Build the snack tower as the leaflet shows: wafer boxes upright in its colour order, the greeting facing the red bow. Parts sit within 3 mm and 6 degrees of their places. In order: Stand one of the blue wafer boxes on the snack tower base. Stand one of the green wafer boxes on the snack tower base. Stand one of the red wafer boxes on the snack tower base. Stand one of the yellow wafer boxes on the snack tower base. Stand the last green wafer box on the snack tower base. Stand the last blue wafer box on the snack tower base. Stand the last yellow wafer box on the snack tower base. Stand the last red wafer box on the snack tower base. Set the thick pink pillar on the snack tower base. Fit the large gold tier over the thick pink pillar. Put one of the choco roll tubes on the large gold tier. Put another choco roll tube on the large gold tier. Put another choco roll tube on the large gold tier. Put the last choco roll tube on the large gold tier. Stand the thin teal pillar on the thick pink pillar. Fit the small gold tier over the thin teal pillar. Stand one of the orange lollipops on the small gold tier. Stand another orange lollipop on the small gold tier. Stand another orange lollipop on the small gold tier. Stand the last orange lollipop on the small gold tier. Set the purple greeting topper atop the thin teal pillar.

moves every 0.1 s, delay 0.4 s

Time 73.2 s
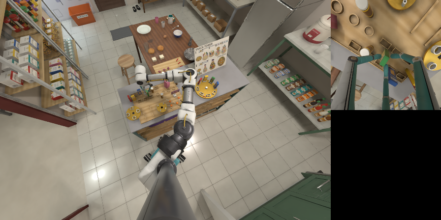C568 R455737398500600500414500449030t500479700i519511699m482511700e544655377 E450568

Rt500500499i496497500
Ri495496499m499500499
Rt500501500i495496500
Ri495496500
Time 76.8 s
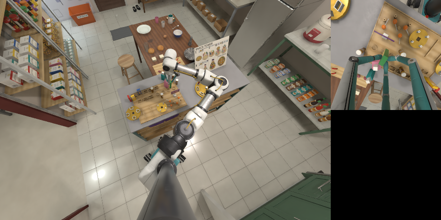C568 R514709407502600501406503466011t500481699i506505698m492505697e588650356 E450568

R565510506501506499500e523503470
R564511507501506499500e520504473
R564512507501506498500
R564513507501506498500
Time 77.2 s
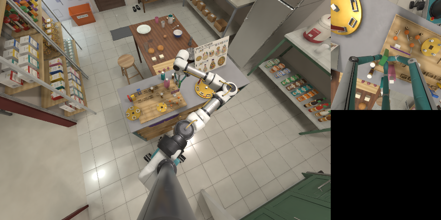C568 R536713410504600502404504473011t500481699i506505698m492505697e599650345 E450568

R564514507501506498500
R562516506502505499500
R557518505502505499500e509503484
R544520504
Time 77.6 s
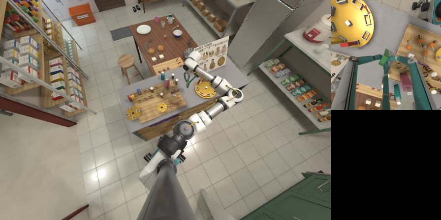C568 R557718413504600502402505480011t500481699i506505698m492505697e606652335 E450568

R528519503501503499500
R513514501
hold
hold
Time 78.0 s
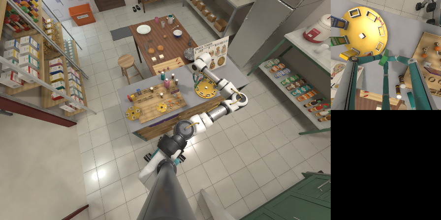C568 R578723416506600503401506486011t500481699i506505698m492505697e610652328 E450568

hold
hold
hold
hold
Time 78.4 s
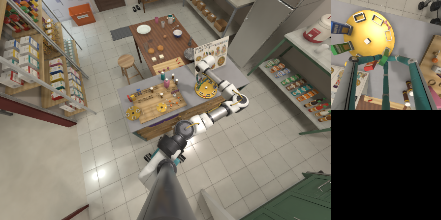C568 R585729417507600503401507488011t500481699i506505698m492505697e611653326 E450568

R498498499
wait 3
R499500500500501501500
R499502501500502502500
R499504500
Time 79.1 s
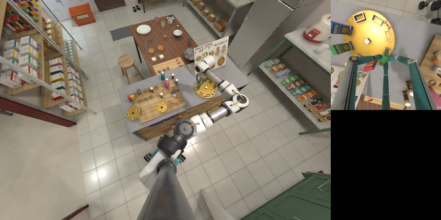C568 R585729417507600504401507488011t500481699i506505698m492505697e611653326 E450568

R499505499
R499505499
R499506499
R499510499
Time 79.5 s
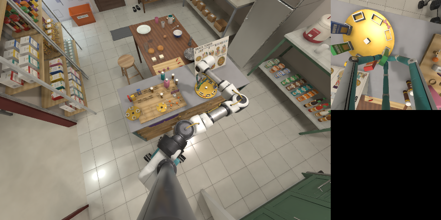C568 R585730418505600504401506490011t500481699i506505698m492505697e611653327 E450568

R499512499
R499510499
hold
Rt500512497i491494496m508495497
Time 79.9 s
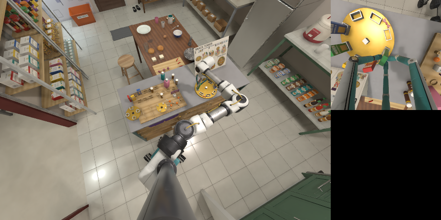C568 R585732418505600503401505490011t500481699i506505698m492505697e611653327 E450568

hold
hold
Rt500506499i497496499m503497499
Rt500499500i501499500m499499500
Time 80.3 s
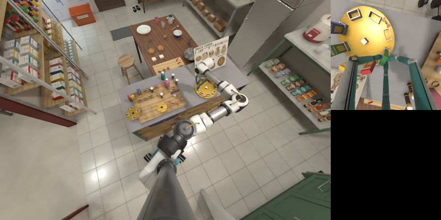C568 R585735418505600504401505490011t500481699i506505697m492505697e611653328 E450568

Rt500498500i502500500m498500500
Rt500498500i503500500m497500500
Rt500498500i503500500m497501500
Ri503501500m497501500
Rt500495500i511505501m491504501
Rt500496500i511505502m490504502
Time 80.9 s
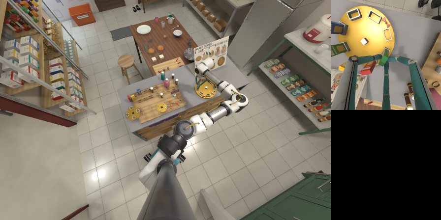C568 R585735418505600504401505490012t500479699i505506697m493506697e611653328 E450568

Rt500499500i509504502m492504502
Rt500502500i505502501
hold
Rm499501500
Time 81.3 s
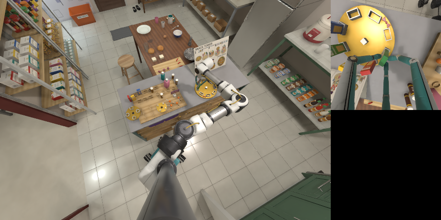C568 R585735418505600503401505490022t500476699i511508698m488508697e611653327 E450568

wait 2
R499486498t500498500i502501500m498501500
R497474498e499501502
R483464497500504500500t500498500e497500505
R465463496500508501500e494501511
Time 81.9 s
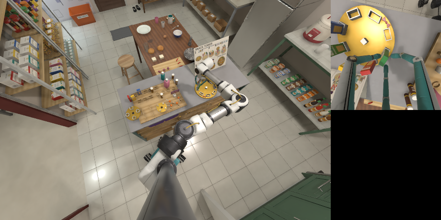C568 R585735418505600504401505490035t500476699i521512699m479512699e611653327 E450568

R447471495500512501500e490499518
R436481494500514501500e487501524
R431490493500516501500
R430494494500516501500
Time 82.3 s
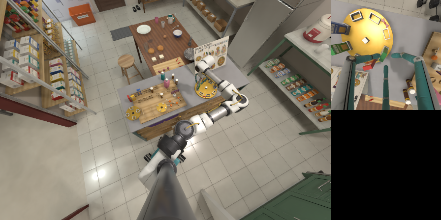C568 R582727417505600504400505492039t500474699i523513699m478513699e611653327 E450568

R430497493500517501500
R430498493500517501500
R429498493500517502500
R429498493500516502500
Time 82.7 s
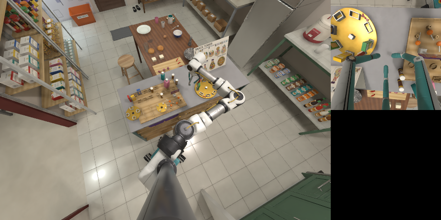C568 R561721416504600504400504509040t500474699i523513699m478513699e608653333 E450568

R429498493500516502500
R430498493500516502500
R430498492500517502500
R430497492500517502500
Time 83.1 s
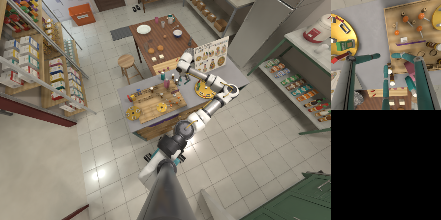C568 R538721414504600503404503528040t500474699i523513699m478513699e600651344 E450568

R430497492500517501500
R430497493500516501500
R430498493500516501500
R430498493500516502500
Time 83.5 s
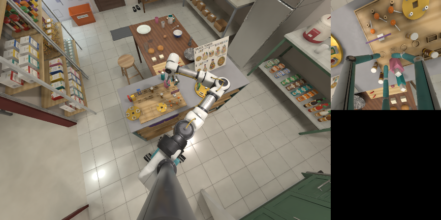C568 R514721412503600502411502546040t500474699i523513699m478513699e589650355 E450568

R430498492500517502500e449495525
R430497492500517502500e448493522
R430497492500517501500e443493520
R430497492500516501500e442495517
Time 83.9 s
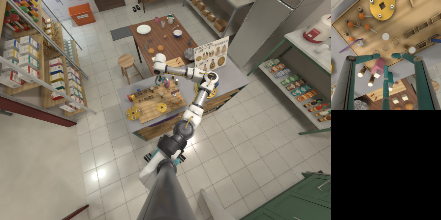C568 R491720409503600501422501562040t500474699i523513699m478513699e574650366 E450568

R431498493500516501500
R431499493500516502500
R433504493500516501500
R437509493500515501500
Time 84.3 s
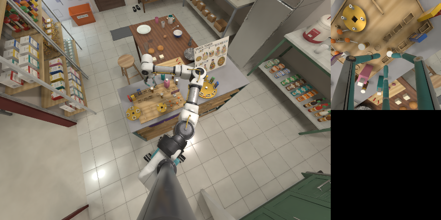C568 R467720407502600500435501576040t500474699i523513699m478513699e555648374 E450568

R451515494501512501500
R468519495501508501500
R485514497
hold
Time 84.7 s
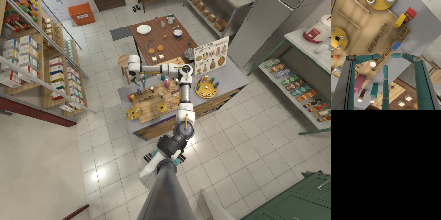C568 R444721405501600499451501587040t500474699i523513699m478513699e535647378 E450568

hold
hold
R501499498
hold
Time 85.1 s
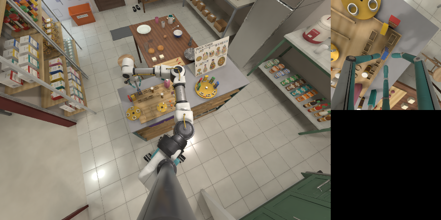C568 R434726404501600500459501591040t500474699i523513699m478513699e523650379 E450568

R501503498
R501509498
R501515498500499500500
R501519498
R500519498e498506500
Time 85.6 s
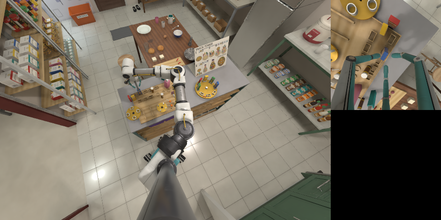C568 R434727404500600500459500591040t500474699i523513699m478513699e523650379 E450568

R500519498
R500514498
hold
hold
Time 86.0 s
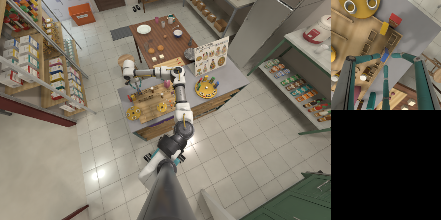C568 R434731404500600500458500591040t500474699i523513699m478513699e523652379 E450568

hold
Rt500505500i496497500m504498500
R500499499
Rt500505500i496498500m504498500
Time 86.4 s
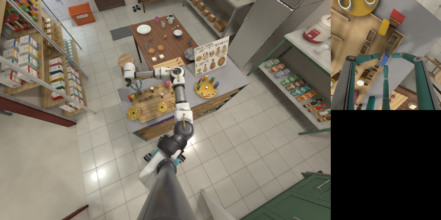C568 R434737404500600500458500591040t500474699i523513699m478513699e522653379 E450568

Rt500505500i496498500m504498500
Rt500505500i496498500m504498500
Rt500505500i496498500m503497500
Rt500501500i496497500m503497500
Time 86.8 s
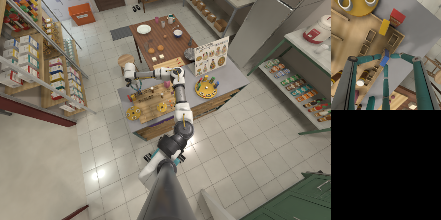C568 R434737404500600500458500591031t500478699i519511699m481511699e522653379 E450568

Rt500499500i500499500m504497500
Ri501500500m504497500
Rm504497500
Rt500506498i494496498m503498498
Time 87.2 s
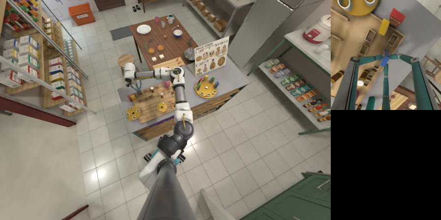C568 R434737404500600500458500591023t500483700i515509700m485509699e522653379 E450568

Rt500510497i488493496m507495496
Rt500513496i486491495m511492495
Rt500513496i491493497m510491496
Rt500512496i492492496m509492496
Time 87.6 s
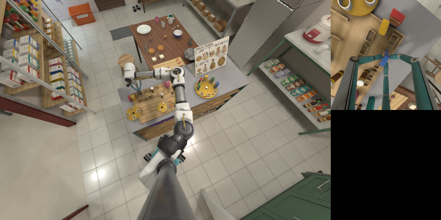C568 R434737404500600500458500591021t500481700i515509700m488507700e522653379 E450568

Ri494493497m506493497
Ri494492497
hold
Ri495491497m505491497
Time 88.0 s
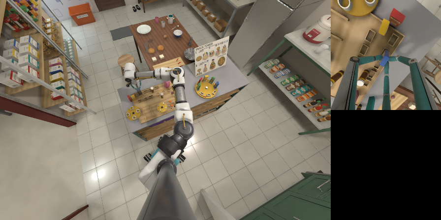C568 R434737404500600500458500591011t500483699i507507698m493507698e522653379 E450568

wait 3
R501498498
hold
Ri496490497m504490497
hold
hold
R501486498
R503473498500499500500
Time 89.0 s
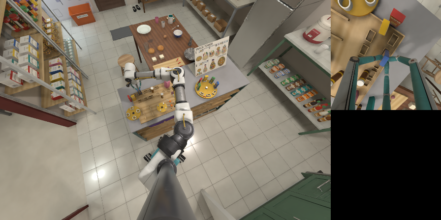C568 R434737404500600500458500591011t500483699i506507697m494507697e522653379 E450568

R512458498500496500500
R525452498500491500500i497491498m503491498
R541453498500486500500
R552459497500482500500e549485497
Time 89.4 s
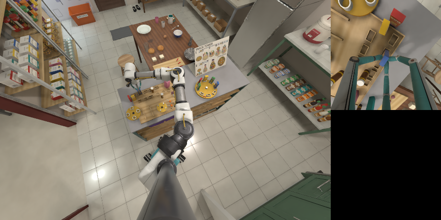C568 R435736404500600500458500591011t500483699i506506697m493506697e523653379 E450568

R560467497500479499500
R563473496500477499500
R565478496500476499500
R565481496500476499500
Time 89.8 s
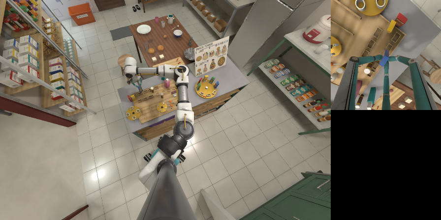C568 R441722404500600500451500587011t500482699i506506698m493506698e531648379 E450568

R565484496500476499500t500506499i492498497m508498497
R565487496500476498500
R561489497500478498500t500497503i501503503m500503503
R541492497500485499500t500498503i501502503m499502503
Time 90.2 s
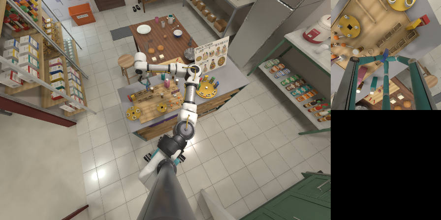C568 R462713404500600501430499572001t500491697i505500696m494500697e550646376 E450568

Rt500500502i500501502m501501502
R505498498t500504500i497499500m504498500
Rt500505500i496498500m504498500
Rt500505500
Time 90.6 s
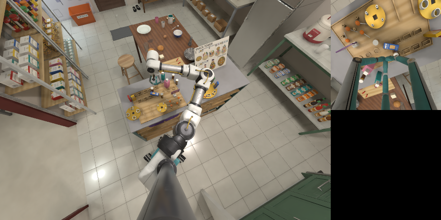C568 R483708403500600501413500550000t500492698i505502697m495502697e568647369 E450568

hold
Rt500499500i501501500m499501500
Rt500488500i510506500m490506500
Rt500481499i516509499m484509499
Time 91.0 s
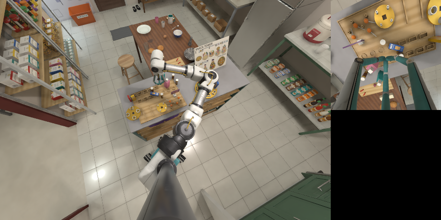C568 R488707403500600501410500544000t500492700i506503700m495503700e572647367 E450568

Rt500484499i515508499m485508499
hold
Ri503502500
Rm499501500
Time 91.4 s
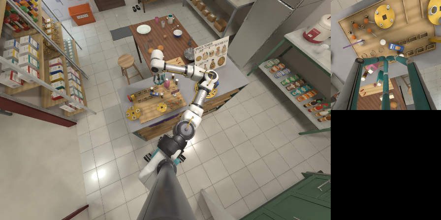C568 R488707403501600501410500544006t500490700i508505700m492505700e572647367 E450568

hold
hold
R500487498
R500476498500499501500t500497500i503501500m498501500
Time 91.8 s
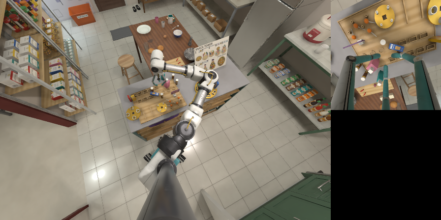C568 R488707403501600501410500544039t500474699i523513700m477513700e572647367 E450568

R496475498498496505500t500492500i507504500m493504500
R492485497495491509500
R489499497493488512500
R487512497492486514500
R487529496492486514500
R488544496493487514500
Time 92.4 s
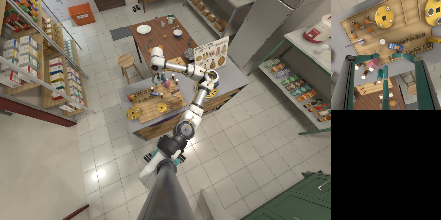C568 R488702403499600501410499543047t500470699i526515700m475515700e572647368 E450568

R490556497495490512500
R493562498497493509500
R496564498498496506500
R498562498
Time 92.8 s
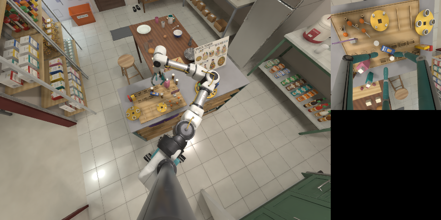C568 R483705401485598490405489529055t500466699i530517700m470517700e574648366 E450568

R499552498500499502500
R499539498
R500523498
hold
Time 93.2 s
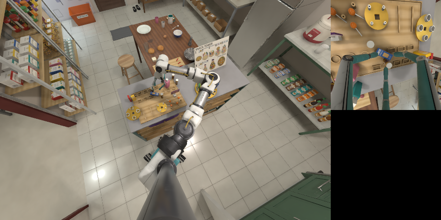C568 R479725401476596483404479521055t500466699i530517700m470517700e576651365 E450568

R500502498
hold
hold
R500507498
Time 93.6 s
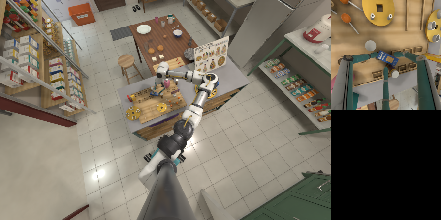C568 R479740400474595482404478520055t500466699i530517700m470517700e575653366 E450568

R500515498
R500521498
R500520499
R500514499
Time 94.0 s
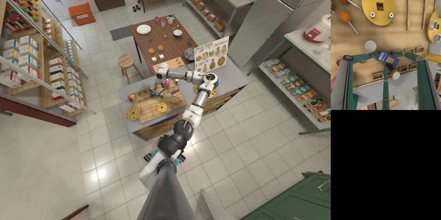C568 R479741400474595483405478520055t500466699i530517700m470517700e575653366 E450568

hold
R500501498
Rt500502500i497499500m503498500
Rt500508500i493496500m507496500
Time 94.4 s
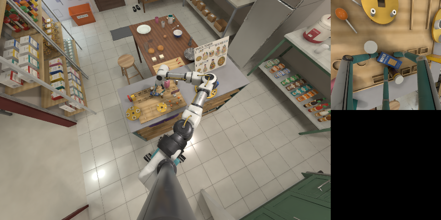C568 R479747400474595483404478520055t500466699i530517700m470517700e574654366 E450568

Rt500501500i498499500m502499500
Rt500505499i493496498m507496498
Rt500502500i498499500m502499500
Rt500504500i496498500m504498500
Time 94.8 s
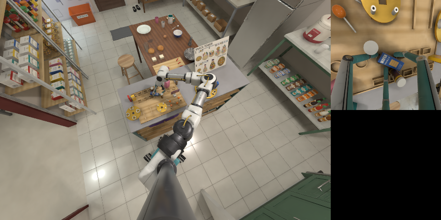C568 R479749400474595483405478520054t500466699i529517700m471517700e573654367 E450568

Rt500499501i501500501m499501501
Rt500503499i495497499m505497499
Rt500508498i490494497m510494497
Rt500511497i487492496m513492496
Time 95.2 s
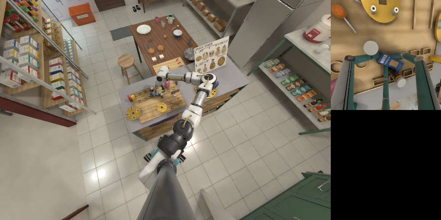C568 R479749400474595483405478520040t500473699i523513699m477513699e573654366 E450568

Rt500509498
Rt500505498i490496497m509496497
Rt500506498m510496497
Rt500504499i494499499m507498498
Rt500505499i492498498m508497498
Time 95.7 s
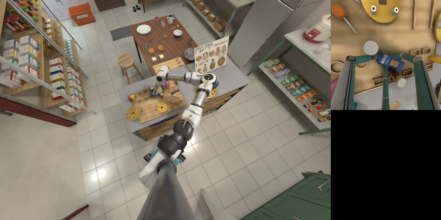C568 R479749400474595483405478520035t500476699i521511699m479511699e573654366 E450568

Rt500506499i490498498m509495498
Rt500507498i489497497m511494497
R500493499
R500482499i489497497
R502466499501500500500t500504499i491498498m509496497
R506450499503498499500t500502500i493498499m507497498
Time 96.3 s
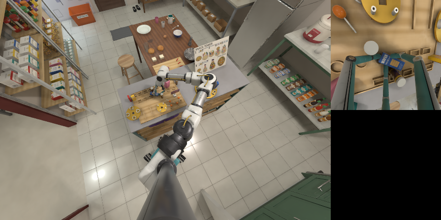C568 R479749400474595483405478520033t500476698i520510698m480511698e573654367 E450568

R512441500507496497500
R519440501511492495500m508497498
R525447503515490494500i493499498
R530458504517488492500t500504499i492498497m509496497
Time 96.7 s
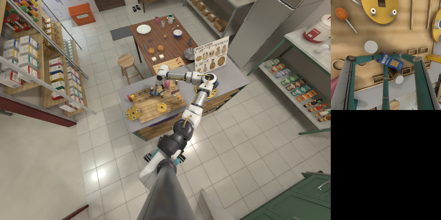C568 R479745400474595483405478520033t500477698i520511698m480511699e575654366 E450568

R532469504517488491500t500502500i493499498m508497498
R532478504517488490500
R532484504517488490500
R532489504517488490500
